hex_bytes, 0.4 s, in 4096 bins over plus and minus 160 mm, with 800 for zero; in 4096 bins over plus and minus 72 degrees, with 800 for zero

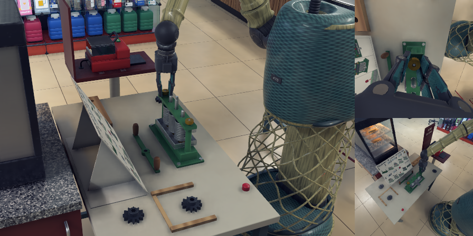R -16 788 1527, 0 100 0, 99 0 12, 27. Base. Camera 969, 2 51 86, 100 -4 0

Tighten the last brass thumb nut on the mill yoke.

80880D80780180B3D6A6A800800800
